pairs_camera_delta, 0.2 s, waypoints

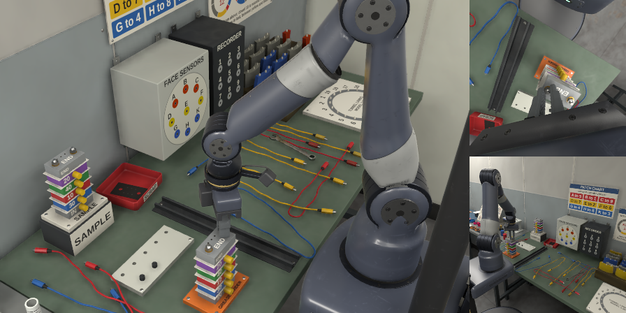R -23 144 1117, -1 81 59, 22 58 -78, 12. Base. Camera 943, 1 -81 -59

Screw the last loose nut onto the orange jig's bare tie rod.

position x=+0 y=+0 z=-1 rotation rx=-0.1 ry=+8.9 rz=+6.5 grip=-12 | base forward=+0 left=-1 turn_left=+0.0
